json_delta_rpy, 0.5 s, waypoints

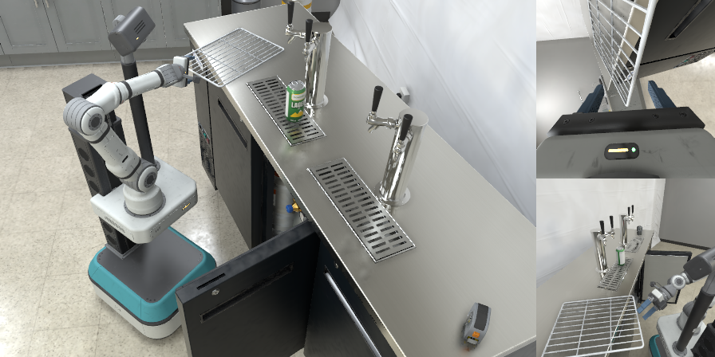R -34 402 1075, -33 84 -43, 15 -40 -90, 80. Camera 1256 -775 2192, -42 56 -71, 79 62 2

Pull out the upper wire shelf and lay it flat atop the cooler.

{"arm": {"position": {"x": -1.7, "y": 29.2, "z": 16.0}, "rotation": {"roll": 0.0, "pitch": 0.0, "yaw": -0.1}}}
